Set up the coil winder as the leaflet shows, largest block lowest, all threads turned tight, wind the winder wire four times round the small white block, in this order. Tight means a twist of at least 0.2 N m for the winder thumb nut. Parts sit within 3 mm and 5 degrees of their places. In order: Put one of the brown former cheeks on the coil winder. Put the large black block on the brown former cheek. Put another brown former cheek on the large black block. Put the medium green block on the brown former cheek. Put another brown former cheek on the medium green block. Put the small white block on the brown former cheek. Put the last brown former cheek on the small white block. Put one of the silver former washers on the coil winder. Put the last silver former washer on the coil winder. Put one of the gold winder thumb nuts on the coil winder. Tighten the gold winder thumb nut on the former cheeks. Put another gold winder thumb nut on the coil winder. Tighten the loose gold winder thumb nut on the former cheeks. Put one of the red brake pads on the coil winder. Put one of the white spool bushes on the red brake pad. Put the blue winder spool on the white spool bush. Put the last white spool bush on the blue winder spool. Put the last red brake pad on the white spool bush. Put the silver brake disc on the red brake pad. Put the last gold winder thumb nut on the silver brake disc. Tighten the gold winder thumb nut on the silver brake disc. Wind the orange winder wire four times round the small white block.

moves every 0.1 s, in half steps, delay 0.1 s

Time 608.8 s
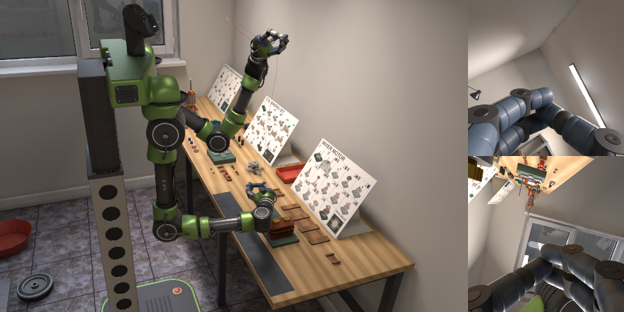C528 R526719600462511592415535460000t500497642i512504646m488504646e446720533 L543566595551456426439421505000t500500643i512498645m488498645e487682636

hold
R497498499
hold
hold
hold
hold
hold
Rt500499501m500500499
R498498501m500499500
Ri500499500
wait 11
R503502492493500499500 L497498495
R509508482485500497500 L498496488
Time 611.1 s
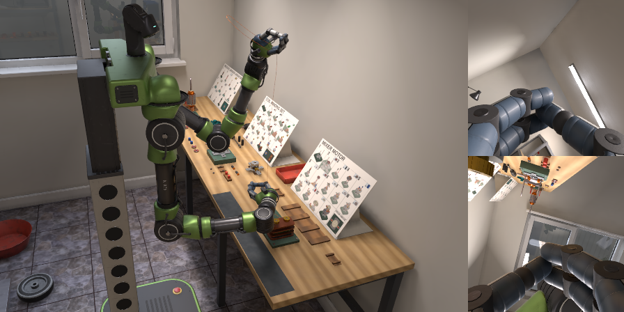C528 R527718599462510592415536461000t500496643i512504646m488504646e447720533 L543566595551456426439421505000t500500643i512498645m488498645e487682636

R517514468474500493500 L500494479
R522518459467500493500t500500501 L501494472
R524524456462500493500 L504494469
R524530456458500493500 L504494469
R522534461457500491500t500507497i500493497m500493497 L504494469
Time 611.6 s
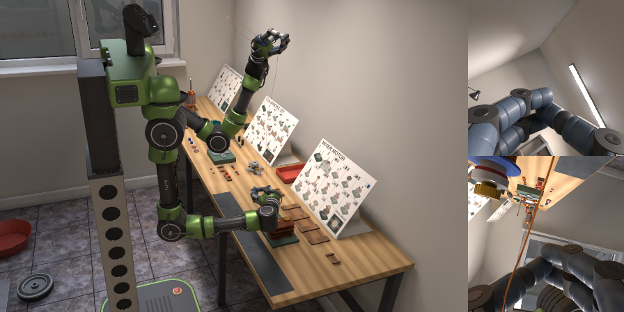C528 R531722593462526589416532455000t500497643i512504646m488504647e450720534 L543565591551456426439421505000t500500643i512498645m488498645e488681634

R520536465459500490500t500515491i500487493m500487493 L503494471
R515540472458502488500t500518489i500484491m500484491 L501494472
R512542476458502488500 L499494473
R509546479458502488500t500510495i500490495m500490495 L500496475
R510548481459502490500t500503498i500495498m500495498 L500496475
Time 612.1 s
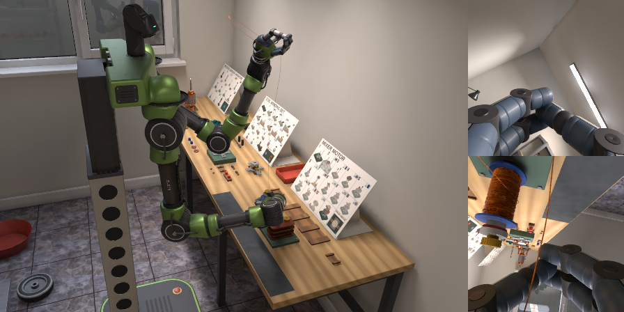C528 R535731586466553578418523448000t500501641i512502645m488502645e454720534 L545564585551456426439421505000t500500643i512498645m488498645e489680629

R508544485463502490500t500497501i500501500m500501500 L502498478
R506536490470500491500t500495502i500502501m500502501 L500496482
R503524494481500494500
R501512497489500497500
Rt500498501 L496498500
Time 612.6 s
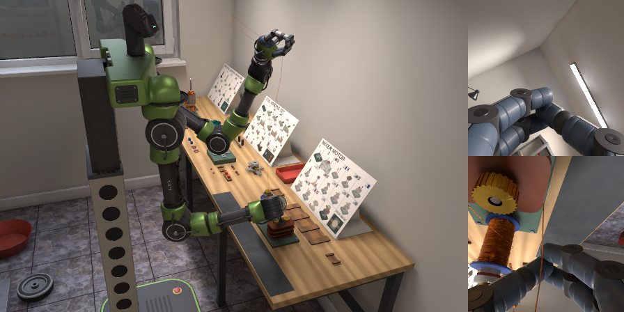C528 R537740582470572563418515444000t500497643i512504646m488504646e455720534 L546564581551456426439421505000t500500643i512498645m488498645e489679627

hold
R496498502
hold
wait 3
R488498511504500503500 L496496502
R477498521507498505500
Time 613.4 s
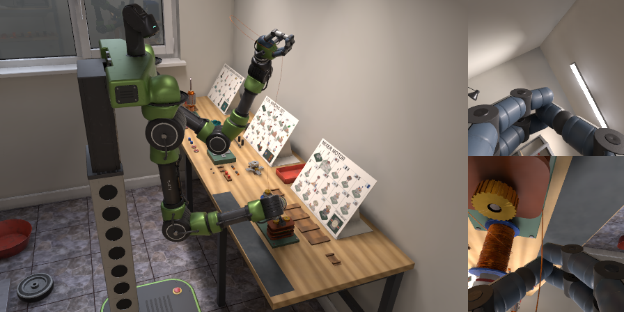C528 R537740582470573562418514444000t500497643i512504646m488504646e454720534 L546564580551456426439421505000t500500643i512498645m488498645e489679626

R461498534514498509500 L496494500
R453500543517498511500 L496492500
R446502548521498514500 L496494500
R445506549524498515500 L496498502
R444512548524498517500 L496508502
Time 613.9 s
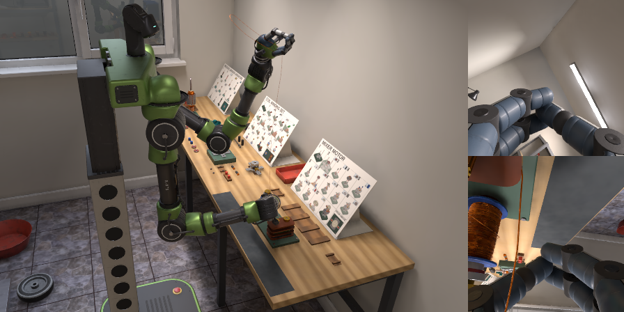C528 R529740590465564568418514444000t500497643i512504646m488504646e450720534 L546563580551456426439421505000t500500643i512498645m488498645e489679626

R442520544524498517500t500506497i500494497m500494497 L496518502
R444532539521498514500t500514492i500487493m500487493 L496530505
R447542532515498512500t500517490i500484491m500484491 L494542505
R450550526509496513500i500485492 L493556508
R455554526505496513500 L492564511
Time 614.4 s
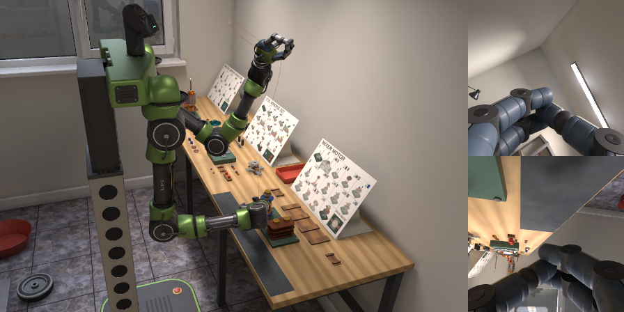C528 R518745598458550576418514445000t500501641i512502645m488502645e442720533 L546568581551456426439421505000t500500643i512498645m488498645e487682627

R457552529504498512500t500514492 L491572518
R459548537502498508500 L488574524
R465536550503500505500t500515492i500485492 L487568532
R471524561504500503500 L486560537
R483510567507500501500 L490548541
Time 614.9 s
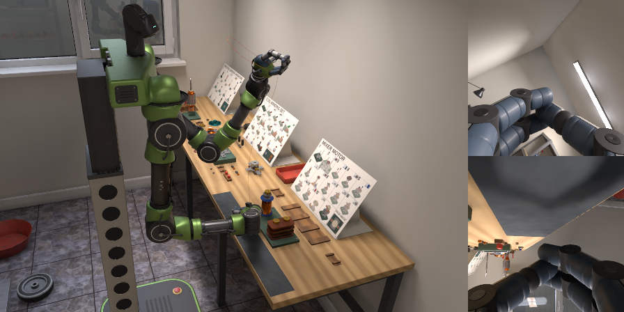C528 R510755605453545576418510444000t500501641i512502645m488502645e439719531 L544583585551456426439421505000t500500643i512498645m488498645e479692630

R496502570510500497500 L491536543
R508494563513502495500 L495524539
R511492551513502495500t500509495i500490495m500490495 L496514531
R508494532t500503499i500495498m500495498 L497506520
R504494516t500497501i500500501m500500501
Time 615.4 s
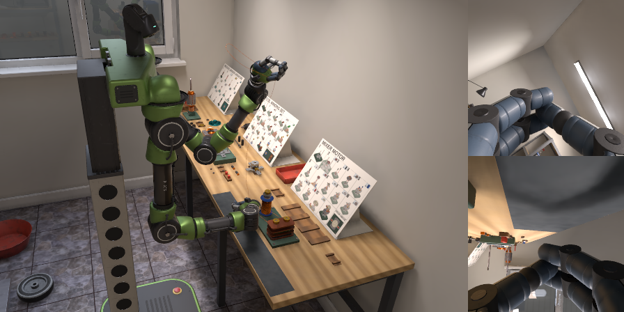C528 R511755618454540579418515445000t500501641i512502645m488502645e443720531 L543589592551456426439421505000t500500643i512498645m488498645e474697635

Rt500495502i500501501m500501501
Rm500501500
hold
hold
hold
hold
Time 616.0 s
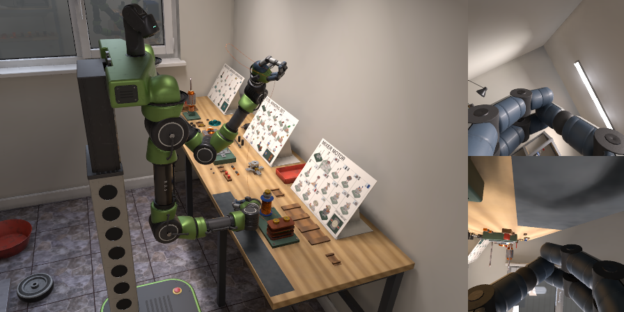C528 R511755619454539580418516445000t500498643i512504647m488504646e444720531 L543589593551456426439421505000t500500643i512498645m488498645e474697635

Rt500497501i500501500m500501500
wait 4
Rt500497501
hold
hold
Rt500497501
Ri500501500
hold
Rt500497501
Rm500502500
hold
hold
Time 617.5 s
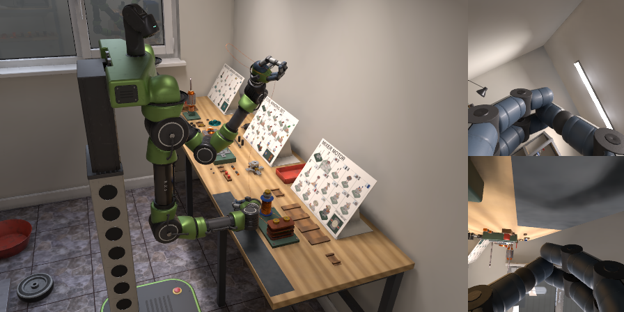C528 R511755619454539580418516445000t500497642i512504646m488505646e444720531 L543589593551456426439421505000t500500643i512498645m488498645e474697635

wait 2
R501490502502500499500i500502500 L494490523497498499500
R506478503506500499500m500499500 L492478549494496501500
R509462504511500499500t500498501 L489464583490492503500
R512454505513500500500 L488454606488490502500
R512448501515500499500 L486450620485488501500
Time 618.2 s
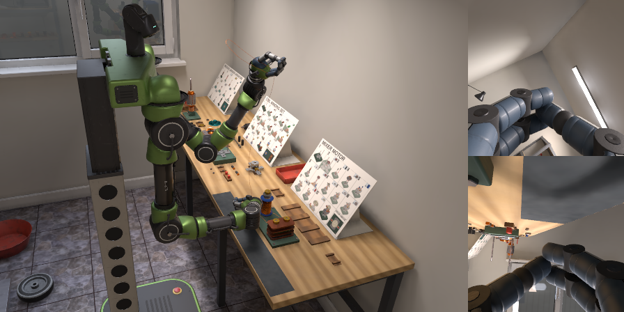C528 R512751620455536581418518446000t500495643i512505646m488505646e444720532 L543586601553454429440420506000t500500643i512498645m488498645e474697638

R512444496515500499500i500499500 L489452625485488501500
R511444490515502499500t500507496i500493497m500493497 L492456626485488501500
R510442485515502499500t500515492i500487494m500487494 L493460628484490499500
R510442481514502497500t500516491i500486493m500486493 L495466629482488500500
R510440477516502496500t500508496i500492496m500492496 L498472630482488500500
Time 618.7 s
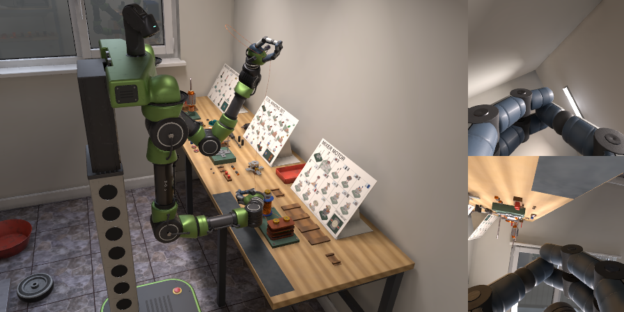C528 R515740618456528585417524449000t500498641i512503645m488503645e445720532 L542577627559448438440421510000t500500643i512498645m488498645e476694649

R513438473516504496500t500501500i500498499m500498499 L502482632482488500500
R515436469516504496500t500496502i500502501m500502501 L502492632482488500500
R523432466514506497500t500496502i500502501m500502501 L503504631484486499500
R529430465512506498500 L505516626484486499500
R540434468512506498500 L507526616484486499500
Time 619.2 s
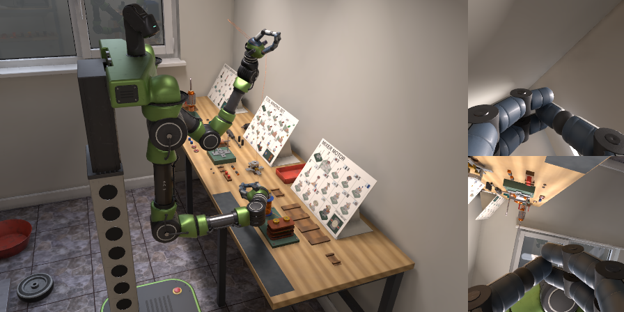C528 R519727612459519589417531454000t500496642i512505646m488504646e444720532 L543575654564441450439422514000t500500643i512498645m488498645e474693661

R551440473512506496500 L512534604484486499500
R566454488510504497500t500499501 L519530583487490500500
R573468502t500500501i500499500m500499500 L523522560
R570484513t500508497i500493497m500493497 L522512538495498503500
R558494517t500516492i500486493m500487493 L518504522
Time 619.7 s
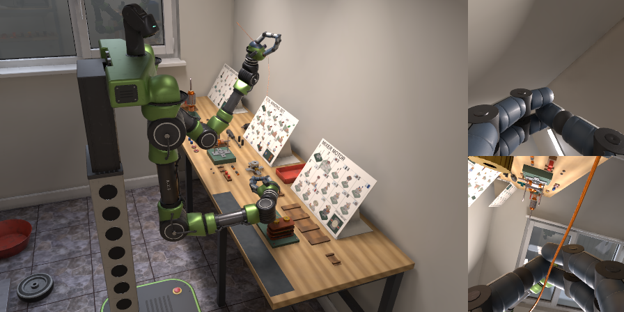C528 R531717609461514591416535459000t500496643i512505646m488505646e451720534 L547580673567437460438423517000t500500643i512498645m488498645e470694666

R536498513t500519489i500483491m500484491 L510500511
Rt500517490 L504498503
Rt500510495i500489495m500490495
Rt500504498i500495498m500495498
Rt500497501i500500501m500500501
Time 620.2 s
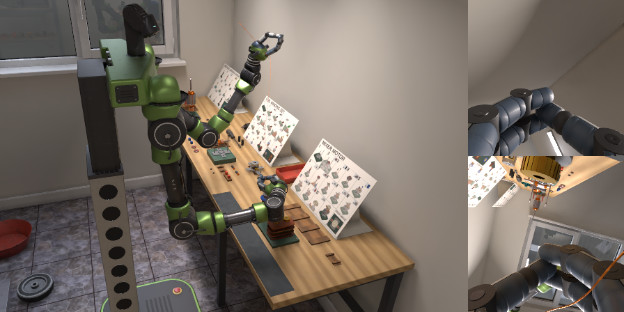C528 R537717611461514591416535459000t500500642i512502646m488503645e459719536 L549581675568438461439423518000t500500643i512498645m488498645e470693667

Rt500496502i500501501m500501501
Rt500497501i500501500m500501500
hold
R499500498 L498498496
hold
hold
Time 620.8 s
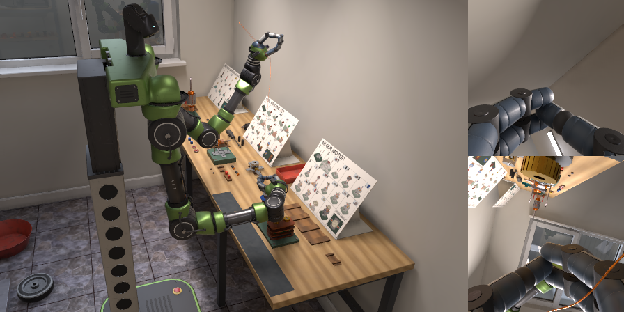C528 R537717611462514591416535459000t500497643i512504646m488504646e459719536 L549581675568438461439423518000t500500643i512498645m488498645e470693667

hold
hold
hold
hold
hold
hold
hold
hold
hold
hold
hold
hold
hold
hold
hold
hold
Ri500499500
Rt500499501
hold
hold
hold
hold
hold
hold
hold
Rm500499500
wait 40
Ri500500499
hold
hold
hold
hold
hold
R512500510498500501500 L505488479502502499500
R526502520496500500500 L512478458505504497500
R545506538494500501500i500499500 L522468430510506497500
R556510547491498500500t500507497i500493497m500493497 L530464410514506497500
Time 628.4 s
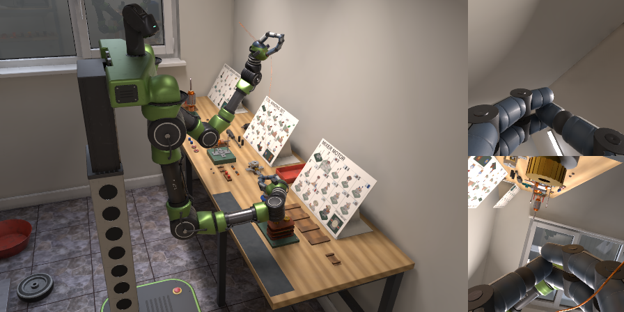C528 R539717612462515591416535459000t500497643i512504646m488504646e461719536 L550580672567438460439423518000t500500643i512498645m488498645e472693666

R560518554488498502500t500515492i500486493m500487493 L531468396516508496500
R558526555486498503500t500518489i500484491m500484491 L528474386518510495500
R554538555484498504500i500484492 L523486380518510495500
R549544555481498503500t500515491 L516496376520510494500
R545552551481498503500t500515492m500485492 L514508375520510494500
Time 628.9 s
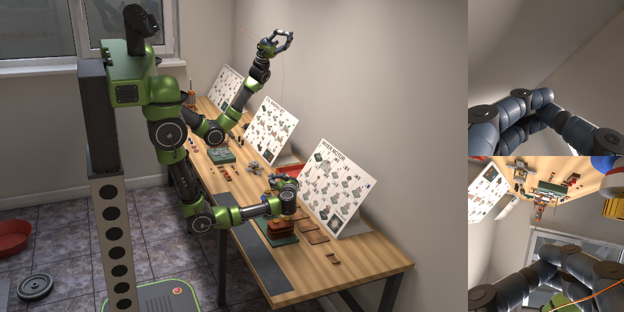C528 R551722623460521589416530455000t500501641i512502645m488502645e475716541 L556574652563440450437423513000t500500643i512498645m488498645e480687660

R543556547480498504500 L513516374521510493500
R539560540480498504500i500485492 L512524376520510494500
R538562534478498505500 L510532377519512497500
R535562527475498504500t500515491 L508540378518512500500
R534562521475498504500 L507548381519514501500
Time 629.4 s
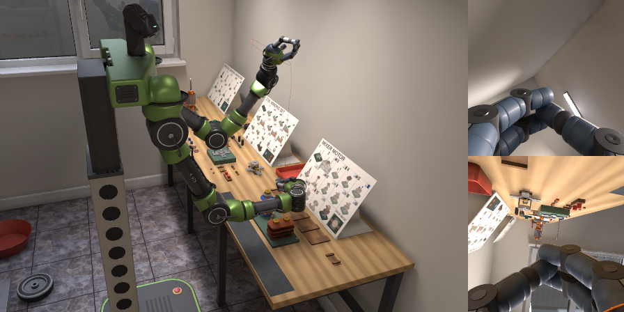C528 R560734632457531585416520450000t500501642i512502645m488502645e488711547 L559578626557445438435424507000t500500643i512498645m488498645e483687650

R532562515475500504500 L505554385517512502500
R534564509478500505500 L505562389515512503500
R535566506482502505500 L506572395510510506500
R535564506489504506500 L507576401507508505500
R531558504493504504500 L506572413503506505500
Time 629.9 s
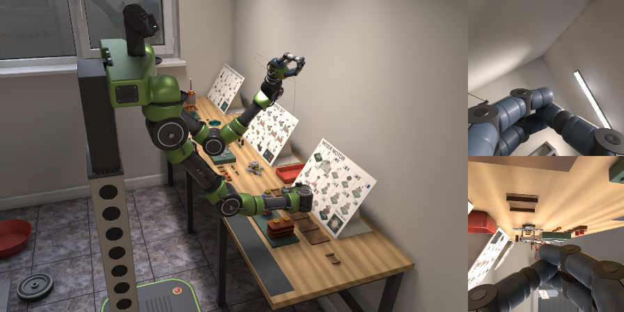C528 R567747635455542579416509447000t500501642i512502645m488502645e499704552 L561589603552453429437423504000t500500643i512498645m488498645e481689640

R526546502495504503500 L504560430502506504500
R516530501 L502540456
L498520479
R501504502497502499500
R498498501
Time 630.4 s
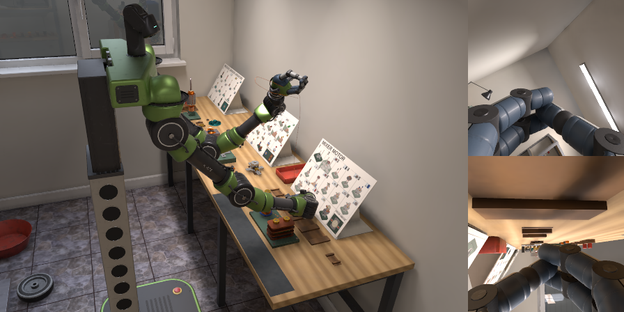C528 R572757635455543578415505448000t500501642i512502645m488502645e509695556 L563601589551456426439421505000t500500643i512498645m488498645e477694634

hold
hold
hold
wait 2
R494496501 L497498504
hold
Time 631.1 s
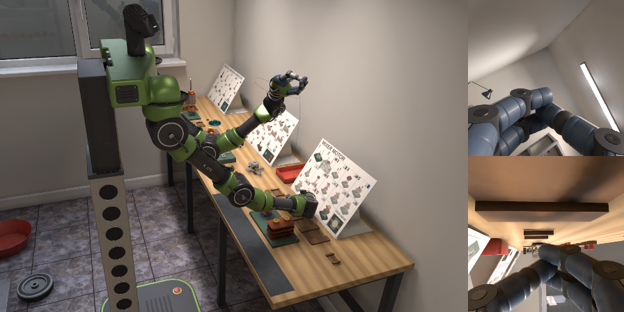C528 R573757635456544578414505449000t500501642i512502645m488502645e508696555 L562601589551456426439421505000t500500643i512498645m488498645e477694634

R494496501
hold
hold
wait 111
R509496486500502500500 L497500486
R523496470501504497500 L501500468
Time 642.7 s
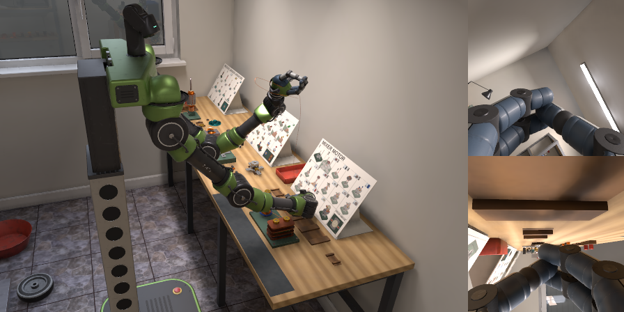C528 R572757636456544578414505449000t500501642i512502645m488502645e508696555 L563601590551456426439421505000t500500643i512498645m488498645e477694634

R540498452500506496500 L505500441
R549500438501508493500 L511500422
R555500428499512489500 L517498403
R555500424499514485500 L519496395
R549498420498514483500 L521498394
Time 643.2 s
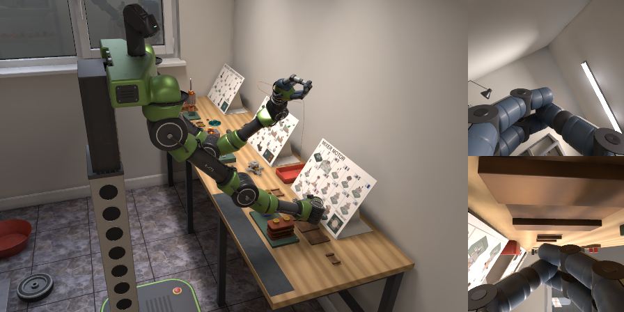C528 R582757625462546581412509454000t500501642i512502645m488502645e512694552 L565601576551456426439421505000t500500643i512498645m488498645e478692628

R543492419502514483500 L518500400
R537482415508512489500 L514502418
R530472414515510494500 L509506436
R522466414518508500500 L506504452
R515462413520506503500 L505504461
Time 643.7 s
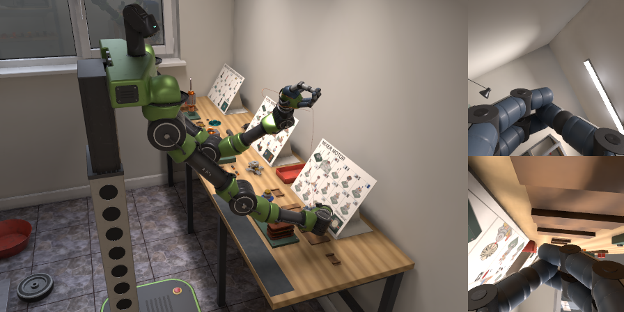C528 R591754608473545585409518462000t500501642i512502645m488502645e511696544 L569602558551456426439421506000t500500643i512498645m488498645e481687619

R508462412521504505500 L502502470
R500462410521502505500 L500502475
R488468409519502506500 L500502482
R479472409516500505500 L500504487
R467478411513500507500 L498506492
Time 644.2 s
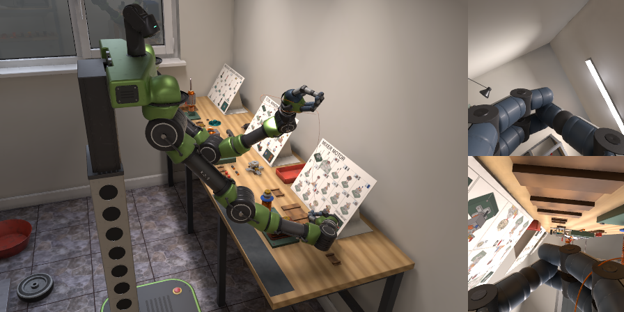C528 R592748590475532591407520468000t500501642i512502645m488502645e510697534 L570603552551456426439421505000t500500643i512498645m488498645e481686615

R459482413512500505500 L498510496
R451484415 L497514499
R447486420505500502500 L496516502
R450490431 L496514502
R457492444503500501500 L496512502
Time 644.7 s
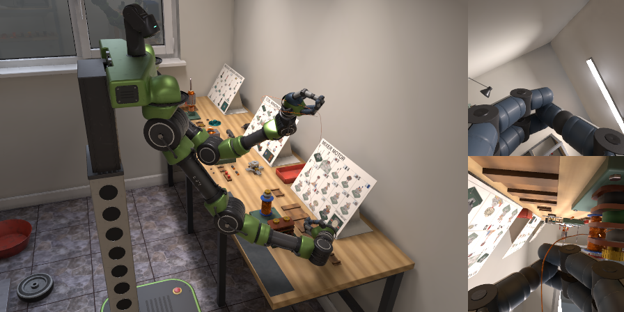C528 R584744572475525593407519470000t500501642i512502645m488502645e501704527 L570606551551456426439421505000t500500643i512498645m488498645e481686615

R472494465
R484496482 L497504504
hold
hold
hold
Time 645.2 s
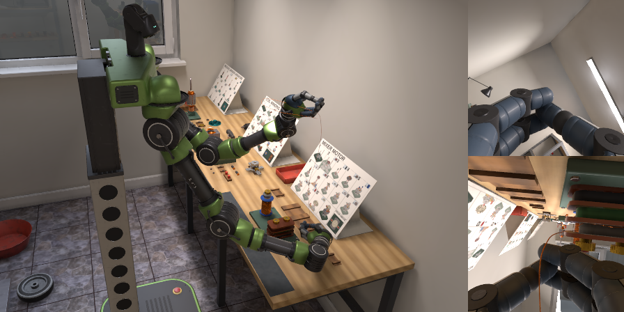C528 R579744566475524594407519470000t500501642i512502645m488502645e496707525 L570607551551456426439421505000t500500643i512498645m488498645e480687615

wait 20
R489496497503500501500 L496492500
R481494490505500502500 L497488499
R470494482509500504500 L497480499
R461492478510500506500 L496476497
R455492479510500506500 L494476497
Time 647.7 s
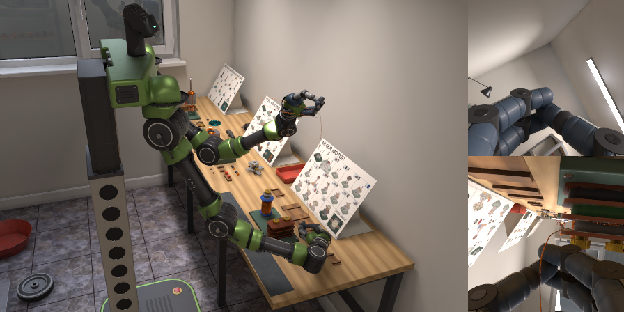C528 R577743565474522594407519470000t500501642i512502645m488502645e494708524 L570606551551456426439421505000t500500643i512498645m488498645e481686615

R454490481510500506500 L494476497
R455490487509498504500 L494482497
R463492490 L494484497
R475494495504498503500
R486496498503500501500
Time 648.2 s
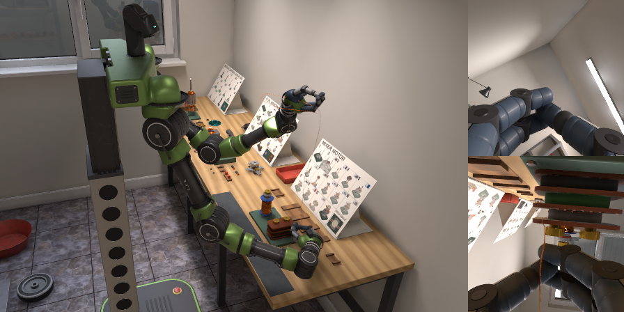C528 R569742561474515595406518471000t500501642i512502645m488502645e487712524 L570602550551456426439421505000t500500643i512498645m488498645e482685614

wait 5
R498498501
hold
hold
R498498501
hold
hold
hold
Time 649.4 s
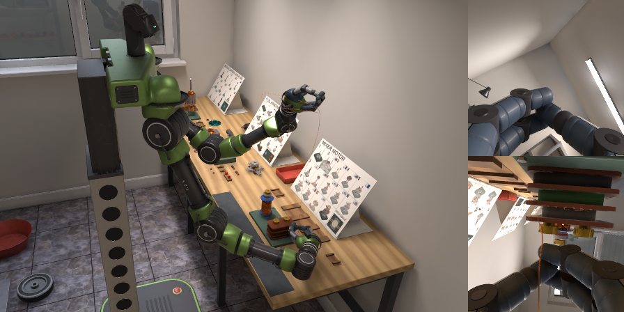C528 R568742561473514595406517471000t500501642i512502645m488502645e485712524 L570601550551456426439421505000t500500643i512498645m488498645e482684614

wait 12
R493484513496498500500 L496498500
R489472526490494498500 L496498497
R474456541483488498500 L495500496
R462450547475484495500 L496502493
R441456542470480495500 L495504491
R426466532468478494500 L494506489
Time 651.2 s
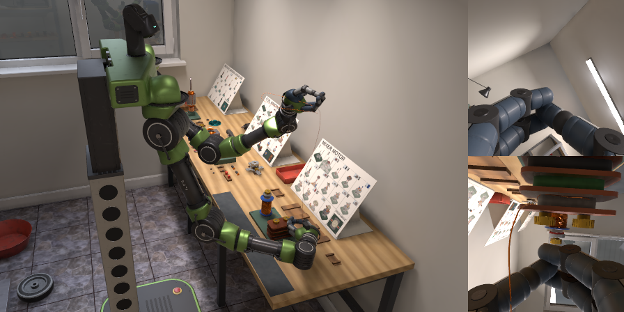C528 R565737566469521593408516465000t500501642i512502645m488502645e482714527 L570602549551456426439421505000t500500643i512498645m488498645e482684613

R415480515468476494500 L493508488
R412492504470476495500 L493512486
R410506496476478497500 L492514489
R410518493480480497500 L493516490
R414532491483482498500 L493518495
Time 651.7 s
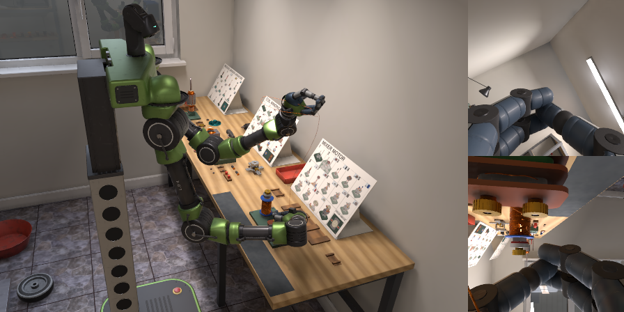C528 R549733569457542580415510449000t500501642i512502645m488502645e473717530 L569604546551456426439421505000t500500643i512498645m488498645e481685612

R420540490487482498500 L492518497
R426548484489482501500 L491522500
R432552474491482505500 L492524502
R439554462490482512500 L493532504
R450556452491482518500 L493540508
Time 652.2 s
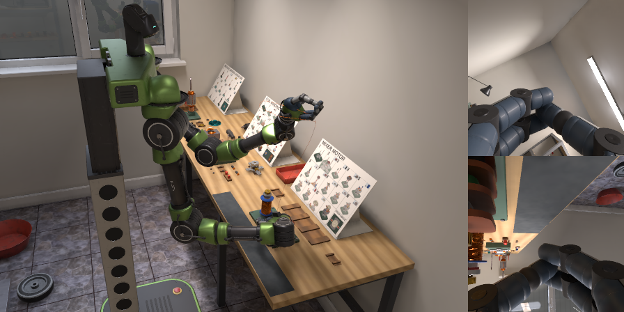C528 R533742566448549570422505438000t500501642i512502645m488502645e463719531 L568608545551456426439421505000t500500643i512498645m488498645e479687612

R459558447491484521500 L495552512
R466562448490486519500 L496562518
R472558456489492517500 L498566522
R478550466489496513500 L498562522
R485534481 L497540515
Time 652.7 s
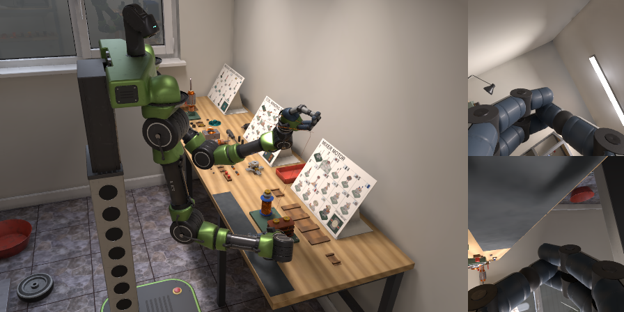C528 R524754556435545561429491430000t500501642i512502645m488502645e464719530 L568619547551456426439421505000t500500643i512498645m488498645e475691615

L496520509
R495506498
hold
hold
hold
hold
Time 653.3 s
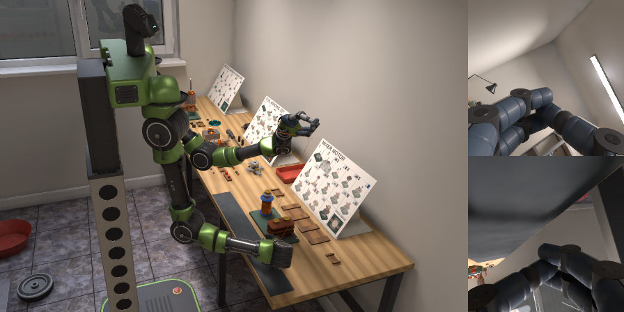C528 R523758553433545559429486430000t500501642i512502645m488502645e464719530 L568624549551456426439421505000t500500643i512498645m488498645e474693616

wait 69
R483498502500502500500 L495498507
R469496505502506499500 L491496514
R451494514503508496500 L486488525
R443490525504512495500 L477480534
R444490540506514495500 L471474544
